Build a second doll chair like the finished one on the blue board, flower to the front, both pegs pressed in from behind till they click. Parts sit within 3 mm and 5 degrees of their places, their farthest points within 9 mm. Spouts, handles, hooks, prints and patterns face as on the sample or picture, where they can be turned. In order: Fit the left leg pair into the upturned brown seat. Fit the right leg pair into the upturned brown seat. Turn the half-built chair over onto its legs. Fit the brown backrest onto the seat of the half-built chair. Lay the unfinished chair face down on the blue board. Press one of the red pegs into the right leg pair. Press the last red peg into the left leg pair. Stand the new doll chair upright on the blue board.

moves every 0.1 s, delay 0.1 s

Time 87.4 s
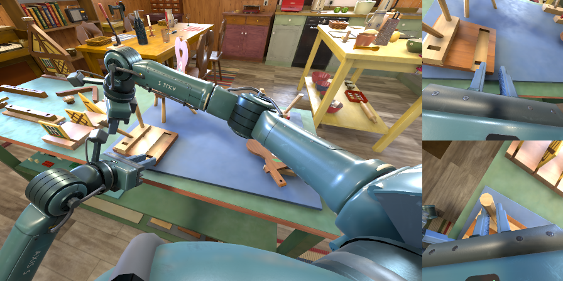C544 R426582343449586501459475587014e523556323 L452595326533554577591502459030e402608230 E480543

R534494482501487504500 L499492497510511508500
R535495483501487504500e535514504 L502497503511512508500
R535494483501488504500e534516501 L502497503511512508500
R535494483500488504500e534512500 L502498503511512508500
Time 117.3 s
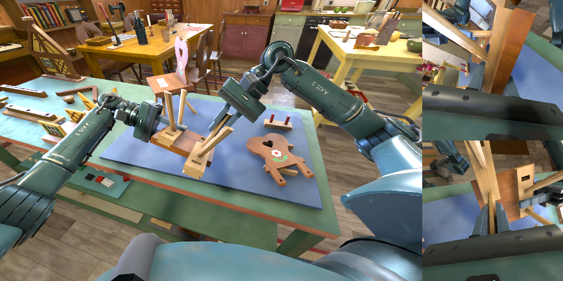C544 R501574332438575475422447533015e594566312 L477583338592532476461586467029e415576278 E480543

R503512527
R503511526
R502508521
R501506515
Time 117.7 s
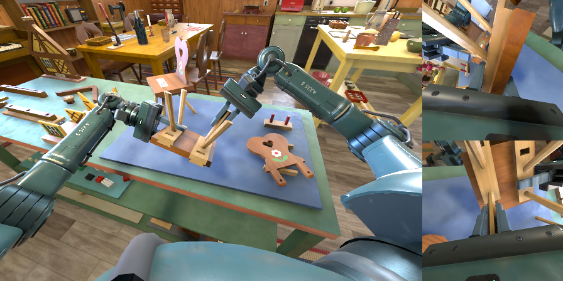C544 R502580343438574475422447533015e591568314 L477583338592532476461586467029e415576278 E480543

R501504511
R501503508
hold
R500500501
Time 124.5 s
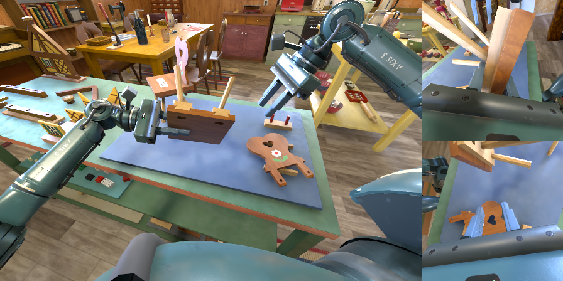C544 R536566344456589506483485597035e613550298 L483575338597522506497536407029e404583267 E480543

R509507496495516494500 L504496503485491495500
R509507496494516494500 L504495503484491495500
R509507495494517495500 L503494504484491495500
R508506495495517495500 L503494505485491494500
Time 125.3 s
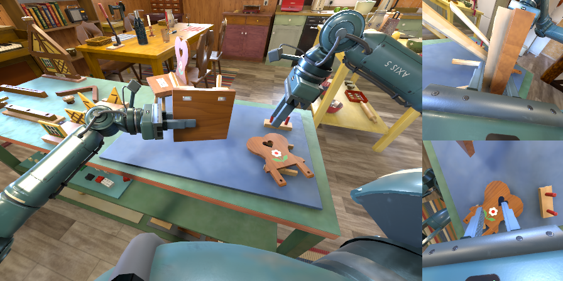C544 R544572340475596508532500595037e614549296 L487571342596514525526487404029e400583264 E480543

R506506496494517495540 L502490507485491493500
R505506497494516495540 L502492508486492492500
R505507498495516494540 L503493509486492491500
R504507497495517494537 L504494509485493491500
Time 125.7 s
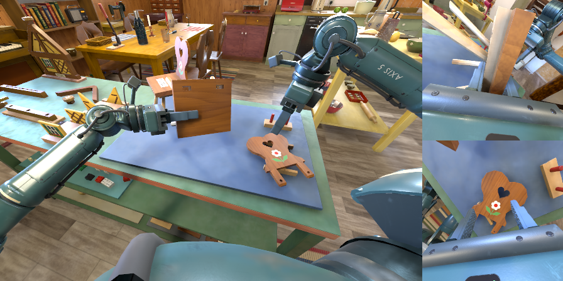C544 R546575339484598506556505583073e613549297 L488567346593511535536463415029e398581265 E480543

R503506497495517495500 L502494510486493491500
R504506498495516495500 L502495510486492491500
R503506498495516494500 L502497511486492490500
R503506497495517494500 L502498512486493490500
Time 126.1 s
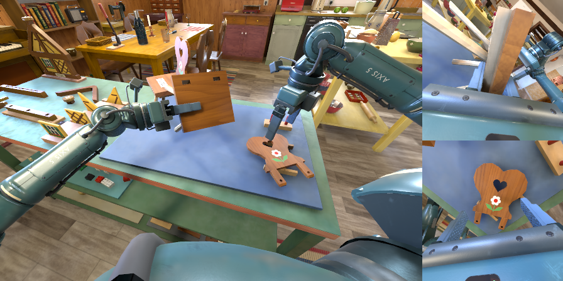C544 R548578338492600501575505566109e611550300 L489565350590508544539440431029e398578266 E480543

R503505497495517495500 L502499513486493490500
R503506497494517495500e497497504 L502500513487493489500
R503507497494516495500e498493503 L501502513487493489500
R503509497495515495500 L501503514487493489500
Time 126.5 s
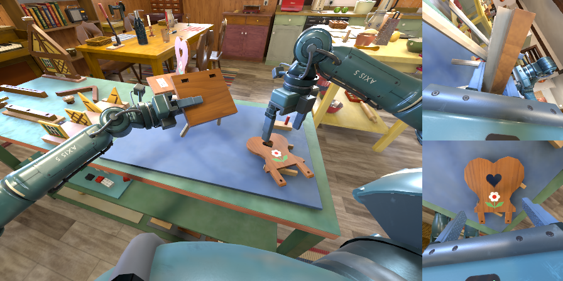C544 R549581336500600493590503544110e609551302 L490566356585505552535421450029e399576268 E480543

R502515496497511496500 L501503515487493489500
R501521496499505498500 L502504514487493488500
R501515497 L501503515488493488500
R501505499500500500500 L501504514488493489500
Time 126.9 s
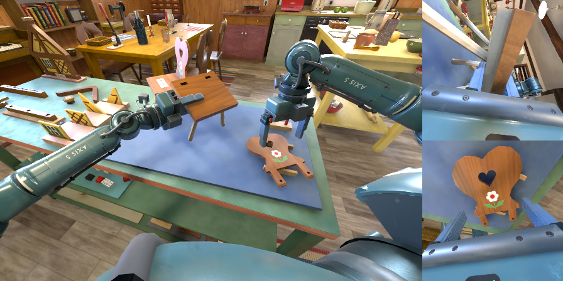C544 R550587335504599488596500528110e609551302 L490568362579503561525407472029e400574270 E480543

L501505514488493489500
L501507513489494490500
L501512508493496493500
L500516504497498496500
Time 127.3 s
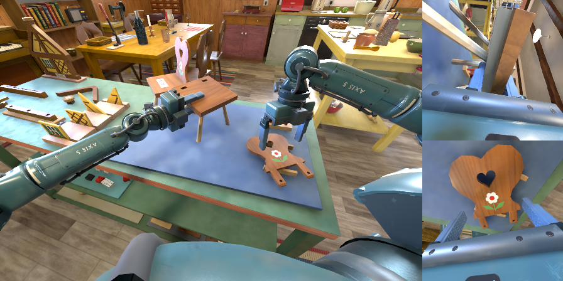C544 R550589335504599488596500528110e610551302 L491570369573502568511401491029e402570274 E480543

L500511501
L500503500
hold
hold
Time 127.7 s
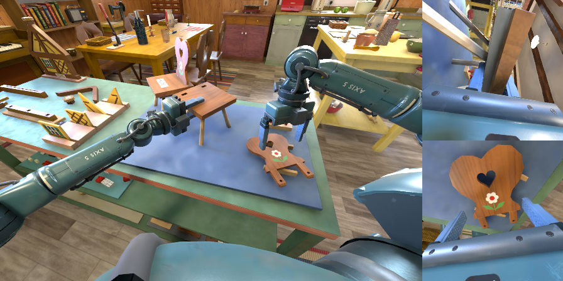C544 R550589335504599488596500528110e610551302 L491575370572502570507400495029e405575273 E480543

hold
hold
L500499499500500500500
hold
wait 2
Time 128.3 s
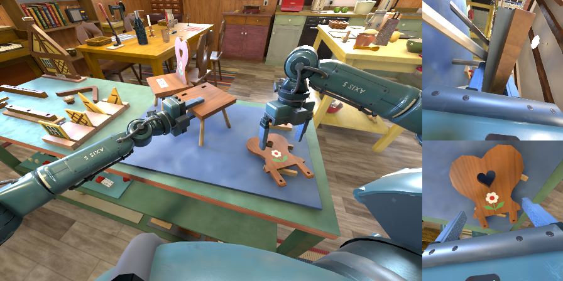C544 R550589335504599488596500528110e610551302 L491575370572502570508400495029e404574273 E480543

hold
R500507499
R500515498
R501520497
R501522497
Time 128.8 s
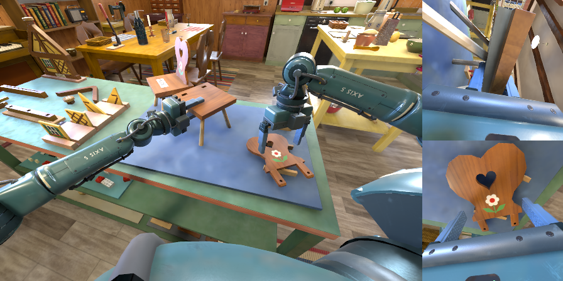C544 R550593334504599488596500528110e610552301 L491575370572502570508400495029e404574273 E480543

R501520497
R501515498
R501508499
hold
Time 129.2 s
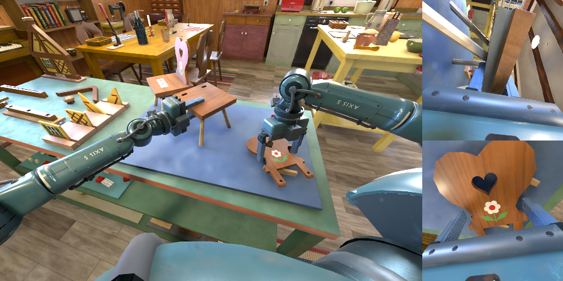C544 R551601333504599488596500528110e611554299 L491575370572502570508400495029e404574273 E480543

hold
R499500500500500500460
R500500500500500500460
R500500500500500500460
R500500499500500500460
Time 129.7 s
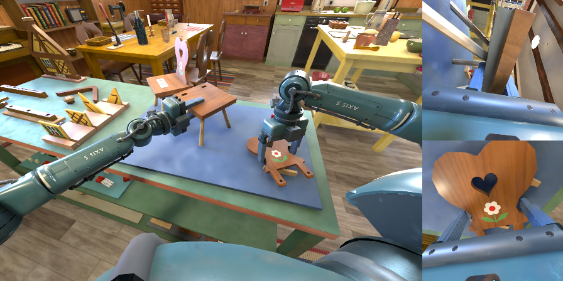C544 R551601333504599488596500528099e611554299 L491575370572502570508400495029e404574273 E480543

R500500499500500500460
R500500500500500500490
R500500500500500500490
R500500500500500500490
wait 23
R499488501
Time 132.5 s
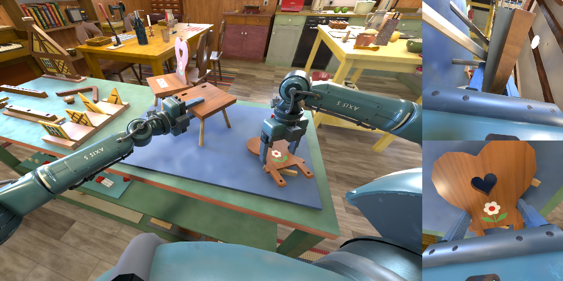C544 R551601333504599488596500528092e611554299 L491575370572502570508400495029e404574273 E480543

R497476503502500501500
R488466510507498504500
R479460517512497507500
R474458521514496509500
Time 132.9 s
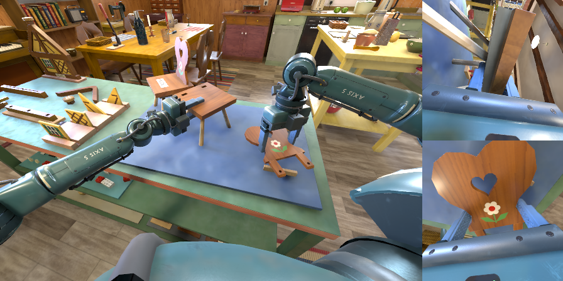C544 R547590336500600495595502530092e610552301 L491575370572502570508400495029e404574273 E480543

R472458523515495510500
R471458523516495510500
R471458523516496510500
R472460523516496509500
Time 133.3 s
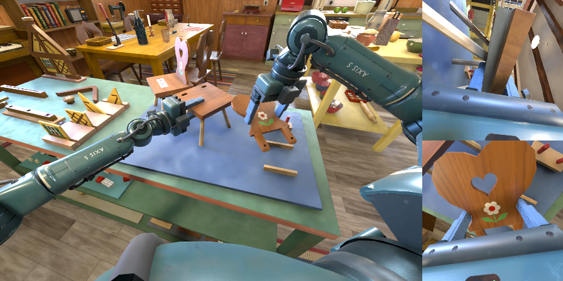C544 R535571346485597518592507538092e605550307 L491575370572502570508400495029e404574273 E480543

R472463523516496509500
R472466523516496510500e490494509
R472468523516496510500e490493508
R472471522516496510500
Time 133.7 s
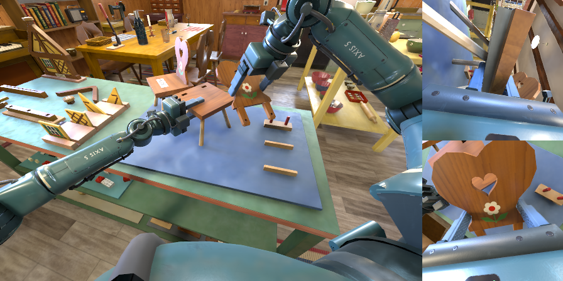C544 R523555357470587538588510546092e599547312 L491575370572502570508400495029e404574273 E480543

R472475522516495510500
R472479522517495510500
R472481521517496510500
R472484521516496510500
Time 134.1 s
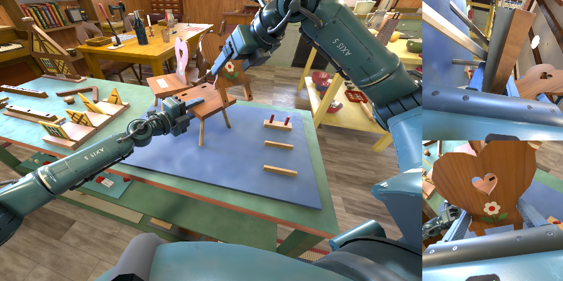C544 R510545366456570556583510554092e595547315 L491576370572502570508400495029e404574273 E480543

R472487521516496510500
R473490521516496509500
R473492520516495509500
R473493520516495510500
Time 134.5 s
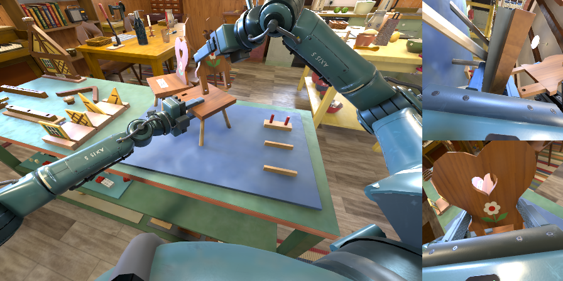C544 R498539376443549567579507561092e590551318 L491576370572502570508400495029e404574273 E480543

R473494520516496510500
R475499519515497509500
R478505516512497508500
R485514510507498505500
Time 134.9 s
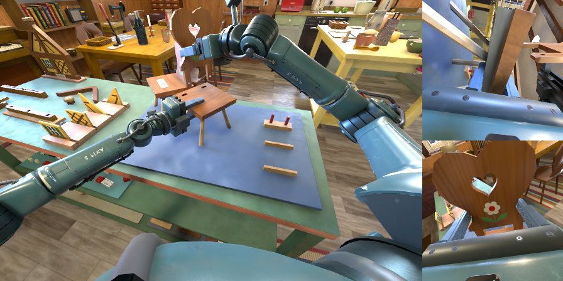C544 R487538384434524571574503567092e585558319 L491576370572502570508400495029e404574273 E480543

R493518505
R498512501
R500504500
hold
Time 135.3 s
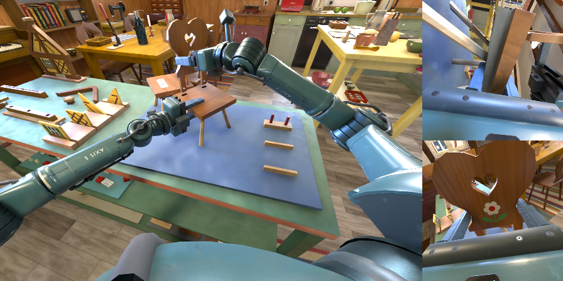C544 R484544387433520571573502568092e583564319 L491576370572502570508400495029e404574273 E480543

hold
hold
hold
R501499500
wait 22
R500500499501499500500
R500502498
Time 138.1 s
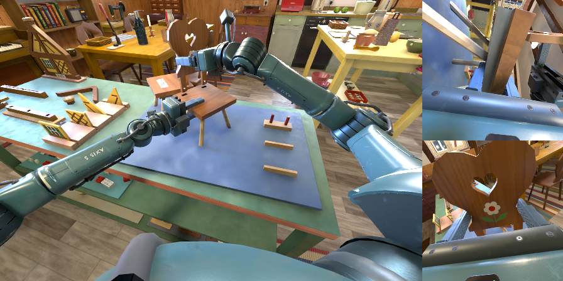C544 R484544387433520571573502568092e583564319 L491576370572502570508400495029e404574273 E480543

R500504498
R499504499
R500504499
R500504499
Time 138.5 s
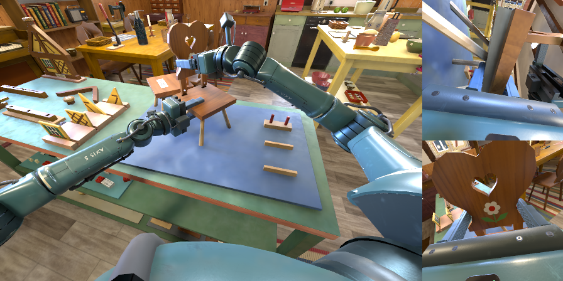C544 R484546386432519571572501569092e584565318 L491576370572502570508400495029e404574273 E480543

R500504499
R500504500
R500504500
R501505500
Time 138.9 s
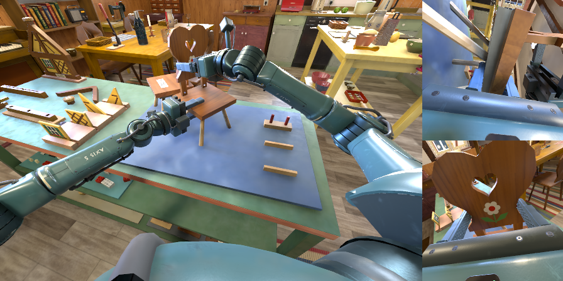C544 R484547386432519571572501569092e584566318 L491576370572502570508400495029e404574273 E480543

R500506500 L500499500
R498506502499500499500 L499500501500500499500
R496505503498500498500e498495503 L498501501500500498500
R496504503498500498500 L498502501500500498500
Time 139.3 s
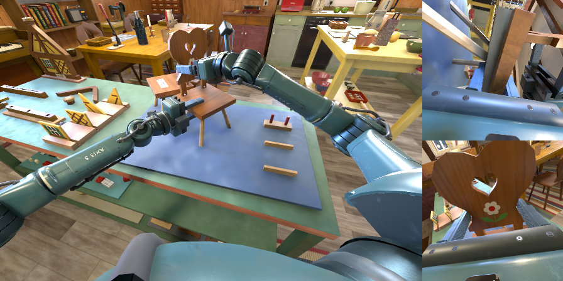C544 R483549387432520571572501569092e584567318 L490576370572502569506400497029e405575273 E480543

R496503502498500498500 L499501501500500499500
R496503502498500498500 L499501501499500499500
R496503502498500498500 L498501501499500499500
R496503503498500498500 L498502502499500499500
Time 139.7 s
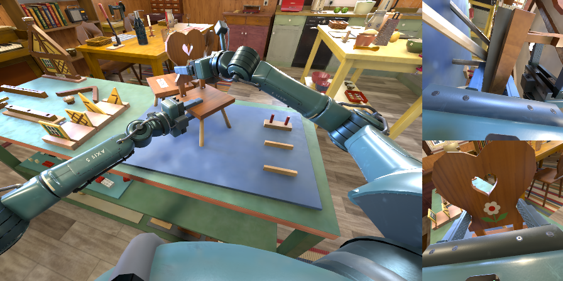C544 R481551388433524570572500569092e582565319 L489577371572501570503400499029e405577272 E480543

R497504502 L499501502500500499500
R499505501 L499501501
R500507500
R501506500
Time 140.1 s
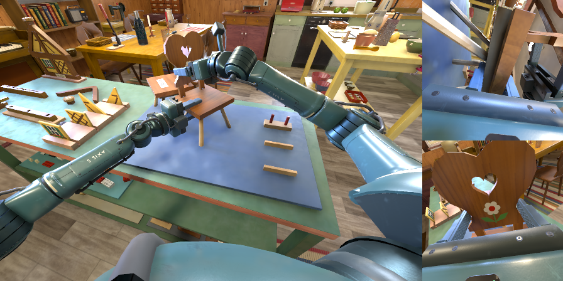C544 R480552389434526570573500569092e581564320 L489577371572501569502400499029e406579272 E480543

R501507500
R501506500
R500506500
R500507500
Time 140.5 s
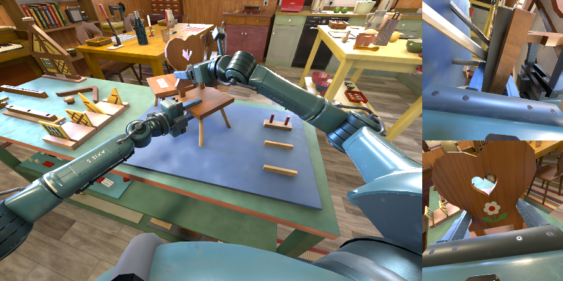C544 R481555388434526570573500569092e581566320 L489577371572501569502400500029e406579272 E480543

R500507500
R501506500
R501506500
R500506500
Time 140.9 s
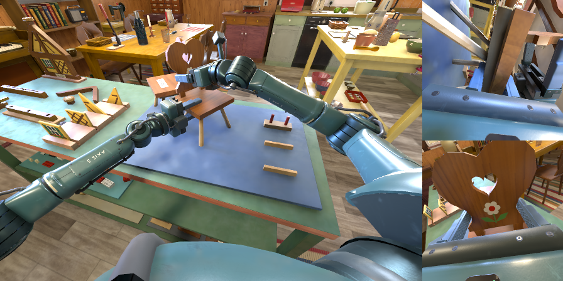C544 R481557388434526570573500569092e582567319 L489577371572501569502400499029e406579272 E480543

R500506500
R500506500
R500506500
R500506500
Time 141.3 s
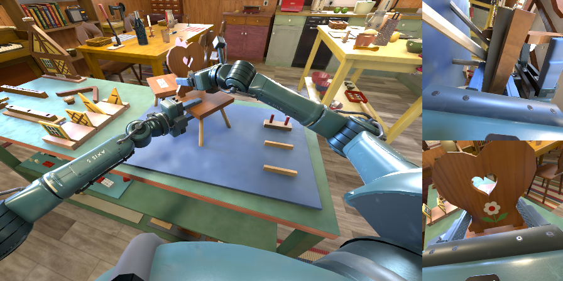C544 R481560388434526570572500569092e582568318 L489577371572501569502400500029e406579272 E480543

R501506500499500500500
R501506499498500499500
R501507499
R501507499497499498500
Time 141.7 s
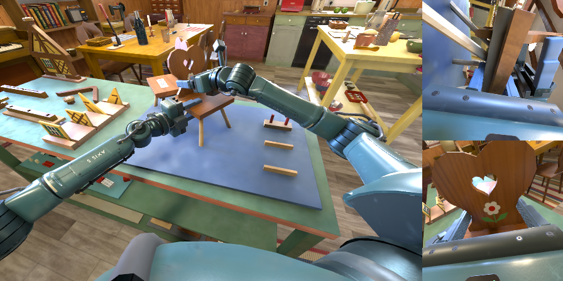C544 R481561388434527570573500569092e583569318 L489577371572501569502400500029e406579272 E480543

R502509499
R502511498496500497500
R502514498496500496500
R502516498495499496500
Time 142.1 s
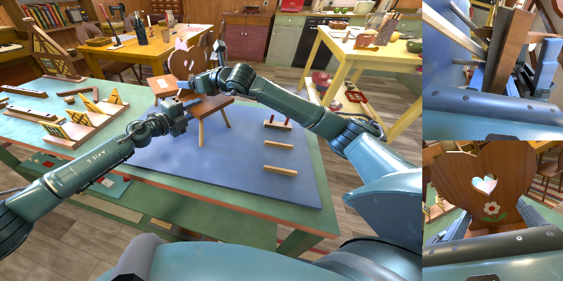C543 R482562388434528570573500569092e583569318 L489577371572501569502400500029e406579272 E480543

R503518498494499496500
R503520497494499495500
R503522497
R500501501500500500500 L500501501500500500500
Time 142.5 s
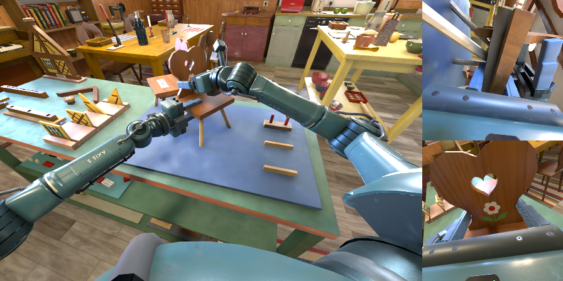C543 R482562387434529570573500569091e583569318 L489577371572501569502400499029e406579272 E480543

hold
hold
R500501501
hold
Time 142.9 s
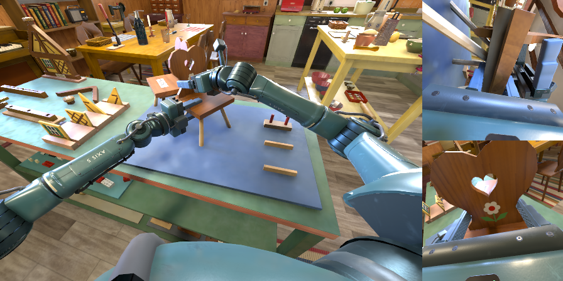C544 R482561387434528570573500569091e583569318 L489577371572501569502400499029e406579272 E480543

hold
hold
hold
hold
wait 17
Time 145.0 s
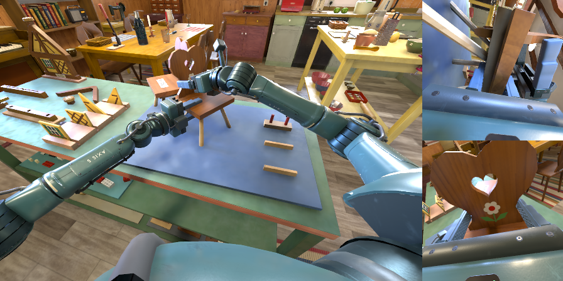C544 R482561387434528570573500569091e583569318 L489577371572501569502400500029e406579272 E480543

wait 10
R500501500500500500519
hold
hold
hold
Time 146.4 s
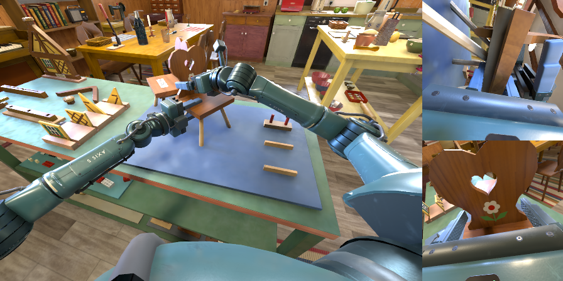C544 R482562387434528570573500569110e583569318 L489577371572501569502400500029e406579272 E480543

hold
R505496495
R512492488500500500460
R526491484497501498460
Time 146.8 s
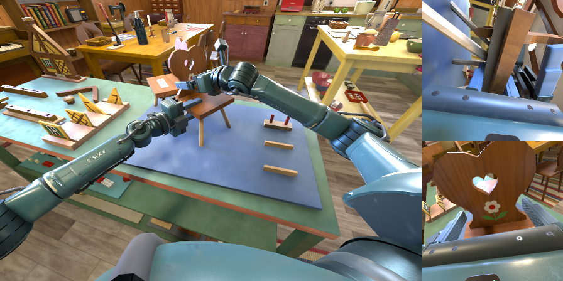C544 R484561386434528570573500569110e584569317 L489577371572501569502400500029e406579272 E480543

R538493484494503496460
R546496488491506494460
R550501492488507493460e530478484
R553504494487507492460e529478482
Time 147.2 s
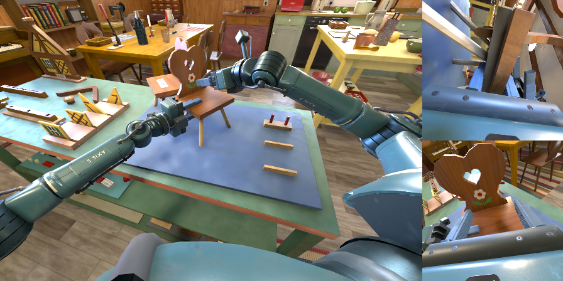C544 R501558379441540570577502564078e596563312 L489577371572501569502400500029e406579272 E480543

R554507495487507492462e527481480
R553511495487508492500e525483479
R552514494487508491500
R551519494488507491500
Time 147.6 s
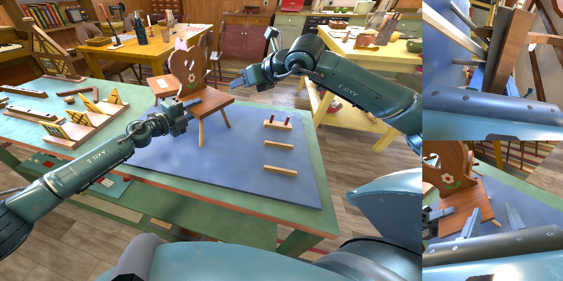C544 R524562377455559567584504554042e608555303 L489577371572501569502400500029e406579272 E480543

R549522494488507492500
R548525494488507493500 L502493498502500502500
R547527494488507493500 L504482496505500505500
R545528495489507493500 L507466492509500509500
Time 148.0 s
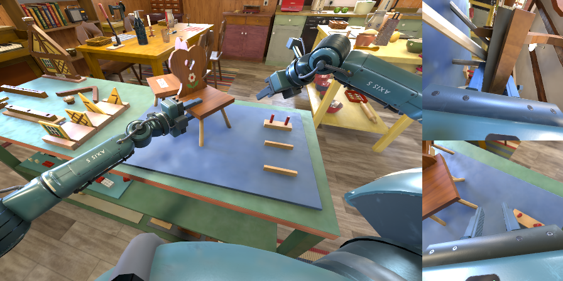C544 R546572374469575558590503544035e616550293 L490576370572502569504400499029e406578272 E480543

R542528496490506493500 L507457489512500512500
R527526501493504495500 L508463488513500513500
R511523507497502497500 L508474488514500513500
R501515506499501499500 L509484487514500513500
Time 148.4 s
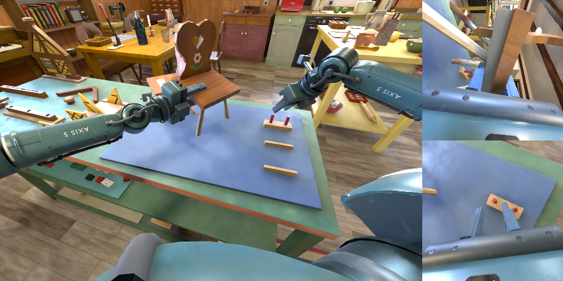C544 R560584374480584550593501537035e619548288 L493561366571503570522404482029e400552277 E480543

R499505502 L509489487514500513500
L509492487514501513500
L508496488514501513500e507474501
L508499488514500513500
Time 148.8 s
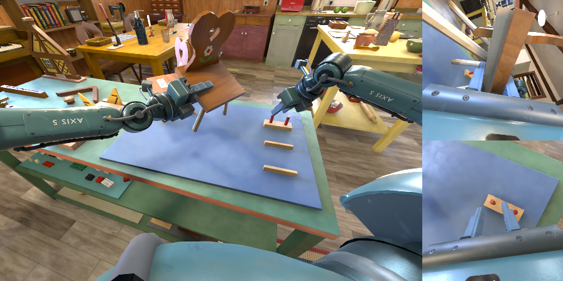C544 R561587375480585550593500536035e619549289 L497557361571503570540416463029e401536277 E480543

L509501487514500513500
L508503487514500513500
L508504488514500513500
L508505488514500513500
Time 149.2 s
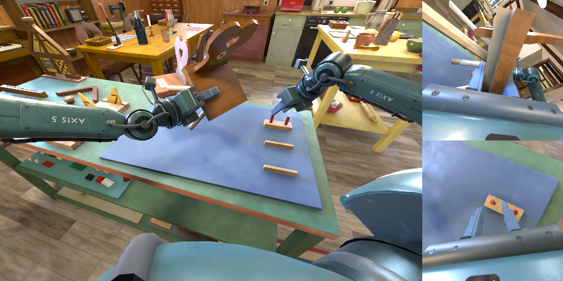C544 R560586375480585550593500536035e618549289 L500558355570503571556436448029e405526278 E480543

L509508487514500513500
L508511487514500513500e517489505
L508514488514501513500
L509520487514501513500
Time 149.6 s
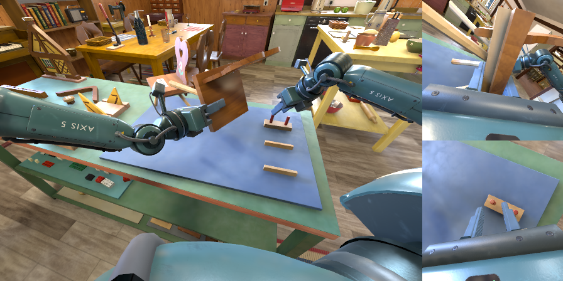C544 R560586375480584550593500536035e618549289 L504562350570503572567461437029e411520279 E480543

L509527487514500513500e510514509
L509536487513500513500e503533511
L509544486513501512500e497546510
L508541489511501509500e496549507
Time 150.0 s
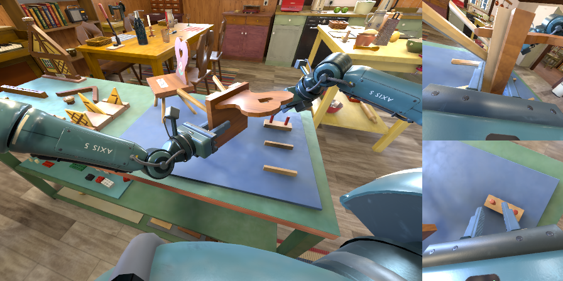C544 R560586375480584550593500536035e618549289 L508577344570503572571489431029e416526283 E480543

L505534492507500506500e496543503
L502522496504500503500e498529501
L501516498e497521499
L500510499
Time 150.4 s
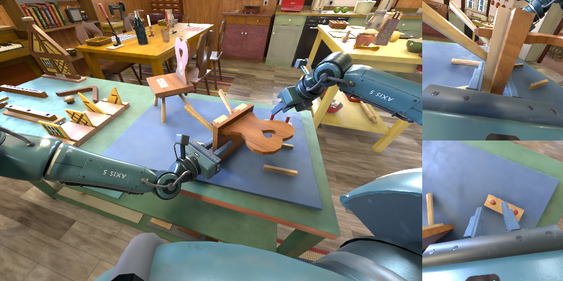C544 R560586375480584550593500536035e619549289 L510590342570501571571502430029e415543285 E480543

hold
hold
hold
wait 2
R500500502
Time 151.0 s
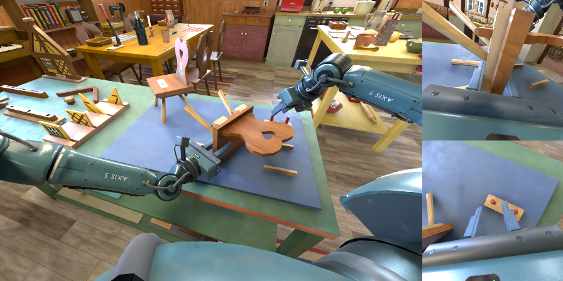C543 R560586375480584550593500536035e619549290 L510590342570500572572503430029e414546285 E480543

hold
R499501502
hold
hold
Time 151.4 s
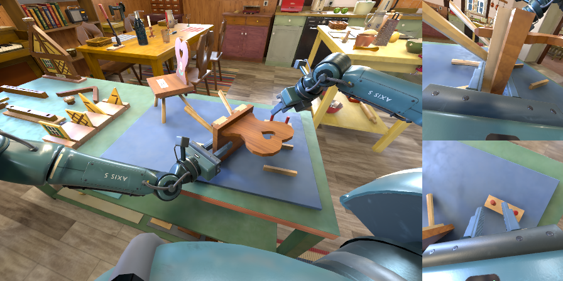C543 R560587375480584550593500536035e618549290 L510590342570500572572503430029e414546285 E480543

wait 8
R499509505
R497517509
R496520511
R496518510
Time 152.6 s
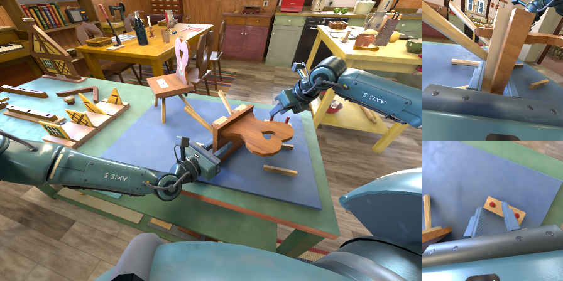C544 R560590377480584550593500536035e617551291 L510590342570500572572502430029e414546285 E480543

R497511506
R499504502
hold
R500500500500500500465
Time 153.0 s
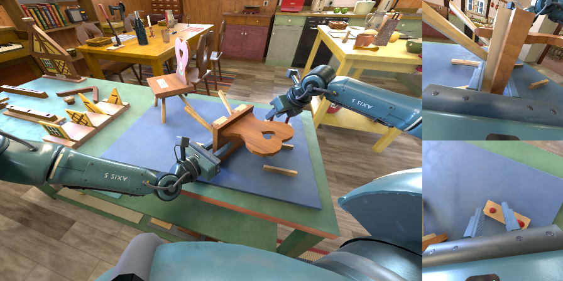C544 R558595380480584550593500536035e616553294 L510590342570500572572502430029e414546285 E480543

R500500501
hold
hold
hold
